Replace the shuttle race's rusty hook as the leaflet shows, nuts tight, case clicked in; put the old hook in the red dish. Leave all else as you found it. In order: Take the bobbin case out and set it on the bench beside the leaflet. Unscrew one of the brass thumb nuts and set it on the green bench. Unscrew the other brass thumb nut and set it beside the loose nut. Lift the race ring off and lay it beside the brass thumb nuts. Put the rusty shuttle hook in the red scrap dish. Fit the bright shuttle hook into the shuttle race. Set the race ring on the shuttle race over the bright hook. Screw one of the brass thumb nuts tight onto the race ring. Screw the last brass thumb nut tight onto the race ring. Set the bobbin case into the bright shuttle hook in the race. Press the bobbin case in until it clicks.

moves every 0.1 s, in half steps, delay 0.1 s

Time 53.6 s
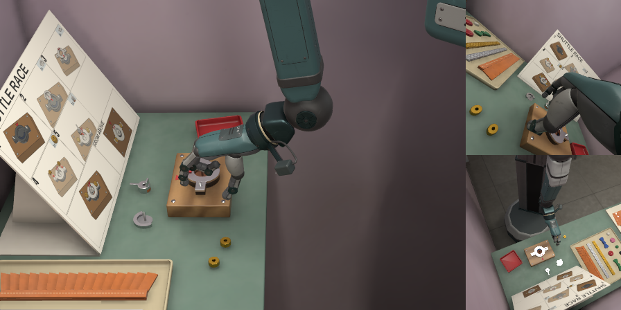C537 R478691488472596506406471520040t515509624i515584625m506543574e514561484

R488496565495514481500
R490496559494512475500
R490496555494510475500
R492496551493510477500
R493496543494508480500
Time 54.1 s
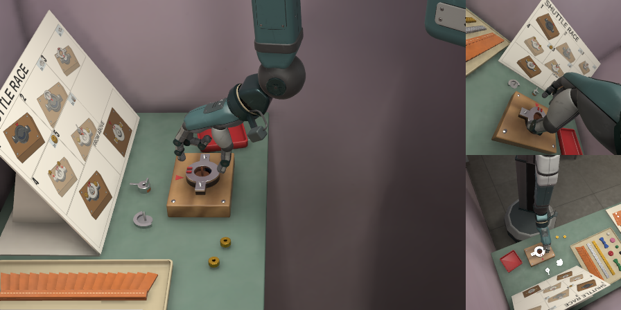C537 R476690501489599503405489531040t515509624i515584625m506543574e516553493

R496498533496506484500
R496502521497504489500
R499506513
R499510506
R501510503
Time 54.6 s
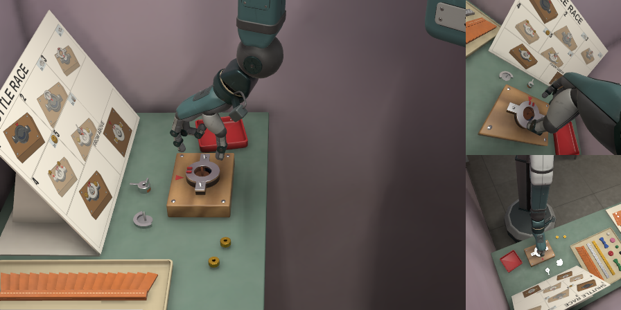C537 R475691507500600500406500535040t515509624i515584625m506543574e517552496

hold
hold
R500500500
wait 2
Rt500498501i501504501m500500504
Rt500491501i503511501m499504522
Rt500484500i506517500m499527543
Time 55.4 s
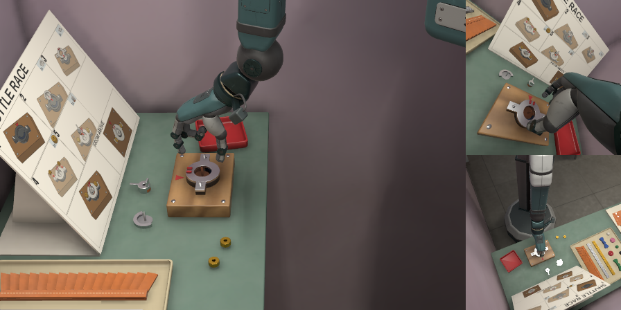C537 R475692507499600500406499535045t515506625i516589626m506543581e517553496

Rt500482498i506517498m500552545
Rt500487498i506511498m501556529
Rm502537508
Rm501519500
hold
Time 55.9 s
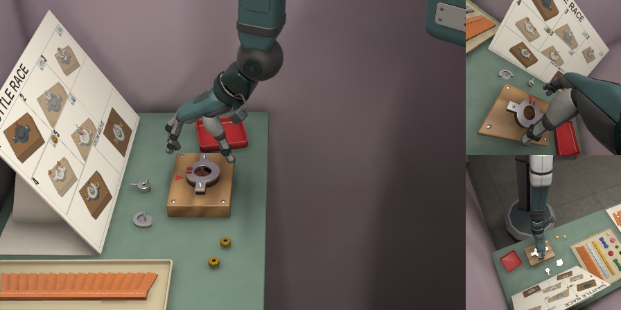C537 R475692507499600500406499535096t515488623i524606624m506602625e517553496

R500502500t500505501i500495501m500493500
R500508500t500514501i500488501m500488500
R500516500498500499500t500511501i500487501m500489500
R500528500t500506500i500496500
R500538500500500500500t500503500i500497500m500497500
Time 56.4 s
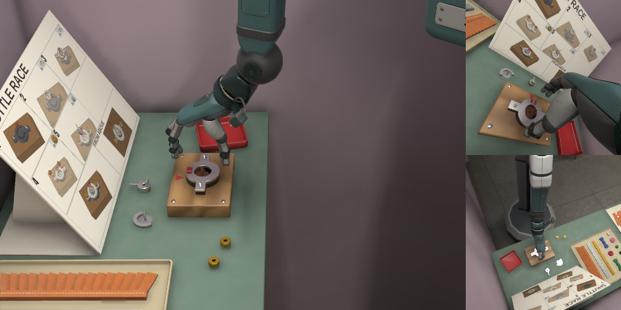C537 R475695507500600500406500535079t515500624i524593626m506594625e517556496

R502538501t500505501
R502530501t500502500i500497500
R500520500t500506500i500499500m500498500
R500512500t500498500i500501500m500499500
Rt500499500i500499500
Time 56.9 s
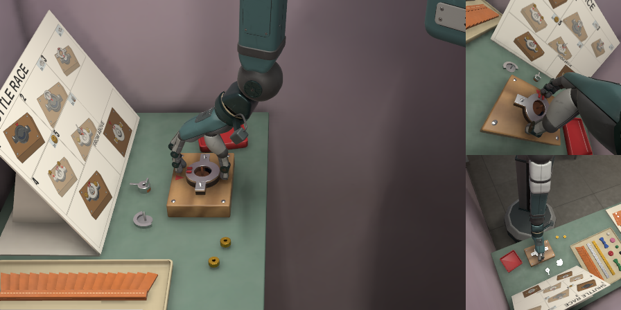C537 R475702507500600500406500535072t515505625i524592626m506591625e517563496

R500502500i500499500
Rt500505500i500495500m500494500
Rt500510500i500489500m500488500
Rt500510500i500489500
Rt500509500i500496500m500495500
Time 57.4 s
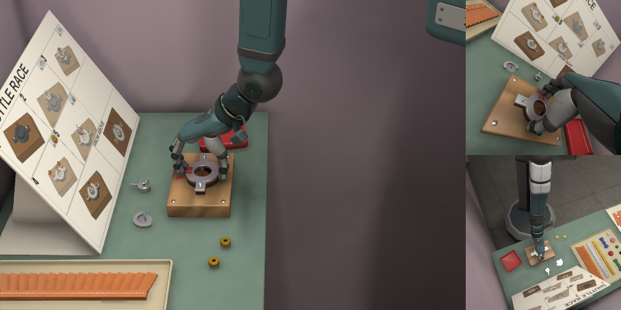C537 R475703507500600500406500535059t515509625i524583626m506583626e517563496

Rt500499500m500499500
Rt500505500i500498500m500496499
Rt501511499i500494499m500493498
Rt501516498i499492499m500491498
Rt501515499
R502496501t501517499i499491500m500490499
R502492501
R500488500
R500486500
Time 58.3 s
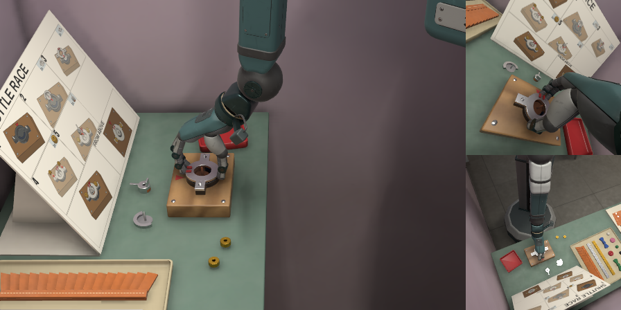C537 R475702508500600500406500535057t515510625i524582626m506581626e517562496

R500484500
R500484500
R500484500
R501484503
hold
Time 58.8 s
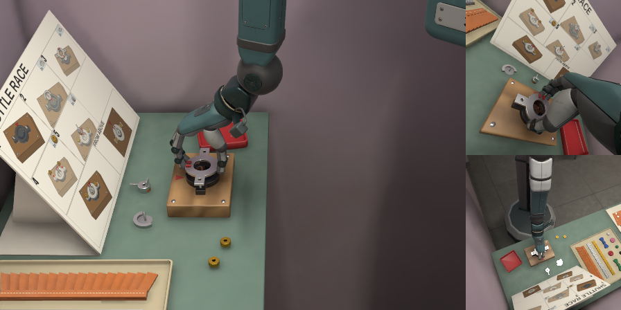C537 R475698507500600500406500535057t515509625i524581626m506581626e517558496

R500496500
hold
hold
R501490498
R501482494
R502480478500496500500
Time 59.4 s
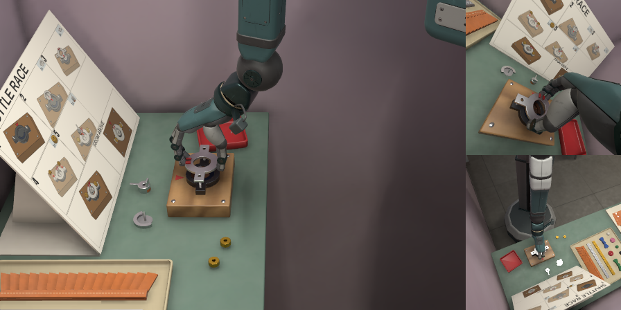C537 R475696507500600500406500535057t515509625i524581626m506581626e517556496

R504484458500490500500
R505492433500486500500
R506496413500482500500
R510498399500478500500
R510500391500476500500
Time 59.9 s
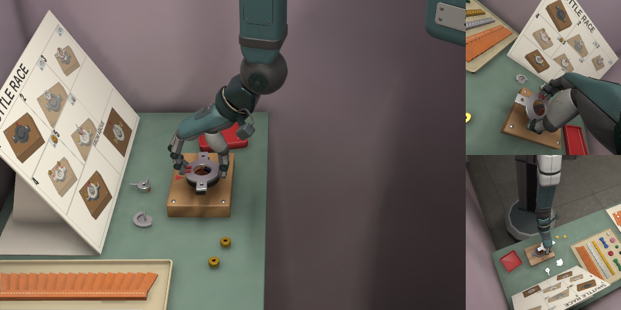C537 R476693492500600500403500524057t515509625i524581626m506581626e514553485

R508502397498476499500
R508504409498480499500
R506516431500484500500
R505534454500490500500
R501552475
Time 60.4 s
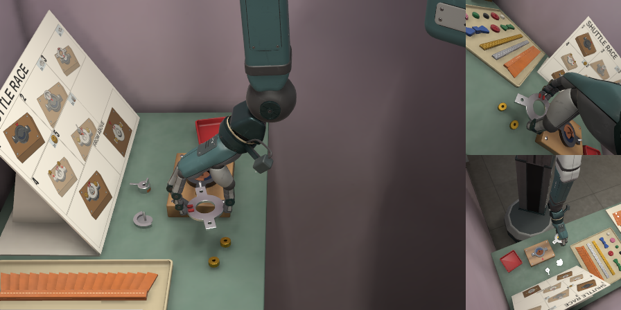C537 R479696470500600501400500506057t515509625i524581626m506581626e512556471

R501562491
R501554498500500500500
R501538498
R498522499
R500512500t500513499i500494499m500493498
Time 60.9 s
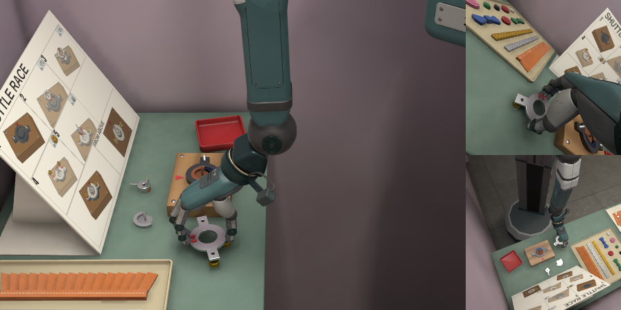C537 R479709468500600500400500505057t515509625i524581626m506581626e513568470

R500506500t500504500i500498500m500498500
Rt500499500i500501500m500501500
Rt500497500i500504500m500504500
Rt499496500i500505500m500506500
Rt499494500i500508500m500509500
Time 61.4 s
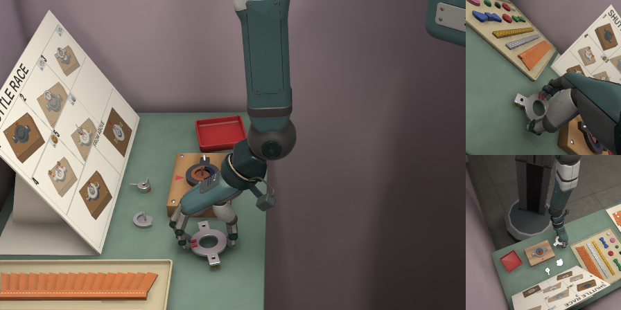C537 R479710468500600500400500505062t516506625i524584626m506583626e513569470

Rt499496500
Rt500499500m500504500
Ri500501500
R502494501
R502486501t500501500
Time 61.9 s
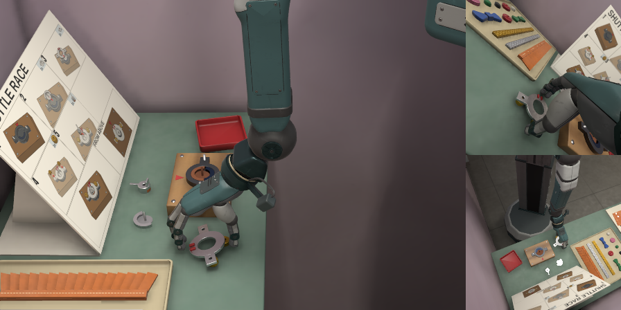C537 R479710468500600500400500505073t515502625i524591626m506591626e513569470

R500472500
R500464500
R500466500
R500474500
R500486500
